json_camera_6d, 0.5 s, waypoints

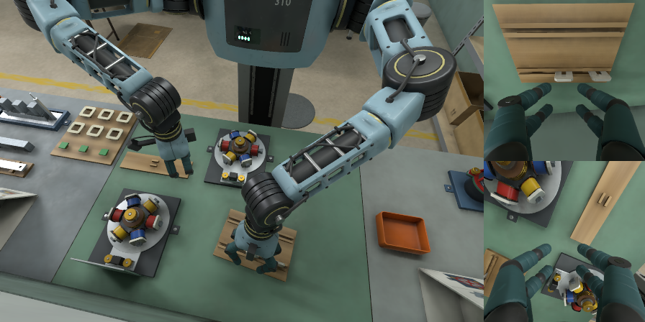R -157 7 621, -1 52 85, -26 -82 50, 37, tips 19 -26 131, 19 27 131, -19 26 131, -19 -26 131. L 22 218 540, -9 71 70, 94 29 -18, 36, tips 18 26 131, 19 -26 131, -19 -26 131, -19 26 131. Base. Camera 647, 0 -53 -85
{"right": {"position": [-0.157, 0.007, 0.621], "rotation": [-0.964, 0.222, -0.143, -0.264, -0.824, 0.502], "gripper": 0.037, "thumb": [0.019, -0.026, 0.131], "index": [0.019, 0.027, 0.131], "middle": [-0.019, 0.026, 0.131], "ring": [-0.019, -0.026, 0.131]}, "left": {"position": [0.022, 0.218, 0.540], "rotation": [0.332, -0.643, 0.690, 0.939, 0.291, -0.180], "gripper": 0.036, "thumb": [0.018, 0.026, 0.131], "index": [0.019, -0.026, 0.131], "middle": [-0.019, -0.026, 0.131], "ring": [-0.019, 0.026, 0.131]}, "base": [0.000, 0.000, 0.000]}

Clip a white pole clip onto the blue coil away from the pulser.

{"right": {"position": [-0.158, 0.007, 0.621], "rotation": [-0.965, 0.222, -0.143, -0.264, -0.824, 0.502], "gripper": 0.036, "thumb": [0.019, -0.026, 0.131], "index": [0.019, 0.027, 0.131], "middle": [-0.019, 0.026, 0.131], "ring": [-0.019, -0.026, 0.130]}, "left": {"position": [0.019, 0.234, 0.562], "rotation": [0.322, -0.646, 0.692, 0.942, 0.289, -0.169], "gripper": 0.033, "thumb": [0.018, 0.024, 0.131], "index": [0.019, -0.023, 0.131], "middle": [-0.019, -0.023, 0.131], "ring": [-0.019, 0.024, 0.131]}, "base": [0.000, 0.000, 0.000]}
